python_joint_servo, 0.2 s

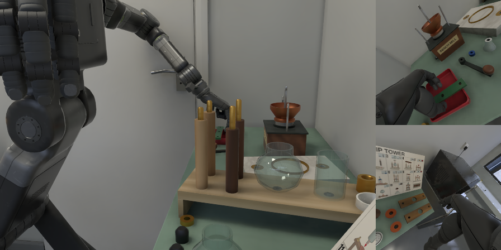R joints 116 102 -96 132 -120 105 -100, 287 -500 349, 0 0 -100, 50 -87 0, 96, tips 15 -12 123, 21 106 124, 4 106 125, -13 107 122, -28 104 102. L joints 55 81 -99 110 16 -29 76, 372 397 48, 3 0 -100, -100 3 -3, 36, tips 15 -21 124, 24 -72 125, 7 -73 125, -10 -40 62, -21 -39 56. Torso joints 372. Base. Camera 440 -759 377, -15 95 -26, 99 15 -3
right.servo_j([2.027, 1.788, -1.683, 2.296, -2.086, 1.826, -1.752])
right.gripper.move(0.096)
right.move_thumb(0.015, -0.012, 0.123)
right.move_index(0.021, 0.106, 0.124)
right.move_middle(0.004, 0.106, 0.125)
right.move_ring(-0.013, 0.107, 0.122)
right.move_little(-0.028, 0.104, 0.102)
left.servo_j([0.961, 1.418, -1.723, 1.925, 0.271, -0.504, 1.331])
left.gripper.move(0.036)
left.move_thumb(0.015, -0.021, 0.124)
left.move_index(0.024, -0.072, 0.125)
left.move_middle(0.007, -0.073, 0.125)
left.move_ring(-0.010, -0.040, 0.062)
left.move_little(-0.021, -0.039, 0.056)
torso.move(0.372)
base.move(0.000, 0.000, 0.000)

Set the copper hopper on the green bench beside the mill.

left.servo_j([1.026, 1.482, -1.705, 2.003, 0.421, -0.540, 1.193])
left.gripper.move(0.065)
left.move_thumb(0.015, -0.004, 0.124)
left.move_index(0.024, -0.089, 0.125)
left.move_middle(0.007, -0.090, 0.125)
left.move_ring(-0.010, -0.040, 0.063)
left.move_little(-0.021, -0.039, 0.057)
